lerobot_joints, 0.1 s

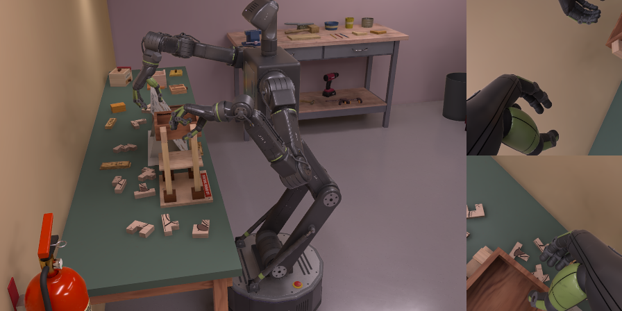R joints 105 0 -79 68 84 -96 62, 493 97 386, -32 -1 -95, 94 11 -32, 46, tips 15 16 124, 21 78 125, 4 77 125, -13 78 122, -27 80 110. L joints -1 50 47 129 82 -71 -28, 411 397 385, 68 -1 -73, -61 55 -57, 33, tips 15 -23 124, 24 -71 125, 6 -71 125, -10 -40 66, -21 -39 59. Torso joints 456. Base. Camera 467 1731 952, -15 -88 -44, -98 18 -3
{"right_j1.pos": 105.1, "right_j2.pos": -0.1, "right_j3.pos": -78.6, "right_j4.pos": 67.5, "right_j5.pos": 84.3, "right_j6.pos": -95.8, "right_j7.pos": 61.6, "right_grip.pos": 48, "right_thumb_x.pos": 14.7, "right_thumb_y.pos": 16.4, "right_thumb_z.pos": 124.5, "right_index_x.pos": 20.9, "right_index_y.pos": 77.6, "right_index_z.pos": 125.1, "right_middle_x.pos": 3.6, "right_middle_y.pos": 77.0, "right_middle_z.pos": 125.0, "right_ring_x.pos": -12.5, "right_ring_y.pos": 77.6, "right_ring_z.pos": 121.6, "right_little_x.pos": -27.4, "right_little_y.pos": 79.6, "right_little_z.pos": 109.6, "left_j1.pos": -1.0, "left_j2.pos": 49.5, "left_j3.pos": 46.9, "left_j4.pos": 128.7, "left_j5.pos": 82.2, "left_j6.pos": -70.6, "left_j7.pos": -28.3, "left_grip.pos": 34, "left_thumb_x.pos": 14.7, "left_thumb_y.pos": -23.0, "left_thumb_z.pos": 124.2, "left_index_x.pos": 24.0, "left_index_y.pos": -70.8, "left_index_z.pos": 125.0, "left_middle_x.pos": 6.1, "left_middle_y.pos": -70.8, "left_middle_z.pos": 125.4, "left_ring_x.pos": -9.7, "left_ring_y.pos": -40.4, "left_ring_z.pos": 66.0, "left_little_x.pos": -21.4, "left_little_y.pos": -39.3, "left_little_z.pos": 59.3, "t1.pos": 456.5, "forward.pos": 0.0, "left.pos": 0.0, "turn_left.pos": 0.0}

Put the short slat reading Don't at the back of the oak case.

{"right_j1.pos": 104.9, "right_j2.pos": 1.2, "right_j3.pos": -78.4, "right_j4.pos": 68.7, "right_j5.pos": 84.5, "right_j6.pos": -95.7, "right_j7.pos": 61.7, "right_grip.pos": 48, "right_thumb_x.pos": 14.7, "right_thumb_y.pos": 16.1, "right_thumb_z.pos": 124.5, "right_index_x.pos": 20.9, "right_index_y.pos": 77.7, "right_index_z.pos": 125.0, "right_middle_x.pos": 3.6, "right_middle_y.pos": 77.1, "right_middle_z.pos": 125.0, "right_ring_x.pos": -12.5, "right_ring_y.pos": 78.3, "right_ring_z.pos": 121.6, "right_little_x.pos": -27.3, "right_little_y.pos": 79.8, "right_little_z.pos": 109.5, "left_j1.pos": -0.8, "left_j2.pos": 50.0, "left_j3.pos": 46.2, "left_j4.pos": 129.7, "left_j5.pos": 81.4, "left_j6.pos": -70.4, "left_j7.pos": -27.0, "left_grip.pos": 35, "left_thumb_x.pos": 14.7, "left_thumb_y.pos": -22.8, "left_thumb_z.pos": 124.2, "left_index_x.pos": 24.0, "left_index_y.pos": -71.6, "left_index_z.pos": 125.1, "left_middle_x.pos": 6.0, "left_middle_y.pos": -71.1, "left_middle_z.pos": 125.4, "left_ring_x.pos": -9.7, "left_ring_y.pos": -40.4, "left_ring_z.pos": 66.1, "left_little_x.pos": -21.2, "left_little_y.pos": -39.3, "left_little_z.pos": 58.8, "t1.pos": 456.5, "forward.pos": 1.0, "left.pos": -38.7, "turn_left.pos": 0.0}
